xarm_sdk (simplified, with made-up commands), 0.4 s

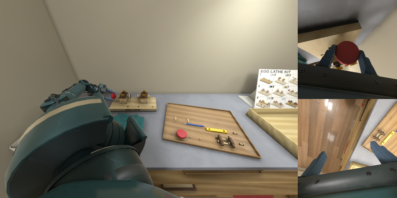R 479 -95 334, 0 0 -100, 0 100 0, 110. L 195 777 76, 78 -9 -62, 48 73 48, 54. Base. Head 57 34. Camera 77 74 499, 45 69 -57, 84 -54 0
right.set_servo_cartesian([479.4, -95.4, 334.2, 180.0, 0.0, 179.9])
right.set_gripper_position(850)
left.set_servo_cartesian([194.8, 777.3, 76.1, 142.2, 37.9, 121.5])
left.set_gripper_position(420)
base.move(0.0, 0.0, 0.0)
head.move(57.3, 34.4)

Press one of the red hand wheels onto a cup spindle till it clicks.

left.set_servo_cartesian([199.5, 774.3, 76.3, 142.2, 37.9, 121.5])
left.set_gripper_position(344)
